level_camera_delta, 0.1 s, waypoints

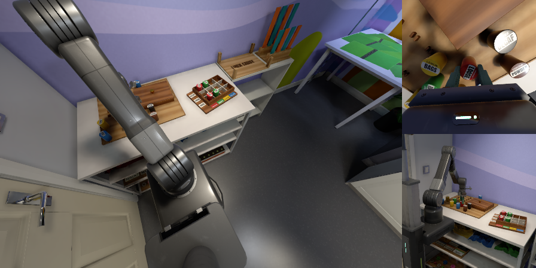R -406 658 554, 0 100 0, 99 0 -12, 40. Base. Camera 720, 0 86 51, 100 0 0

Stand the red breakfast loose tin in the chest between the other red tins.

R500485500501500500490 B500500500
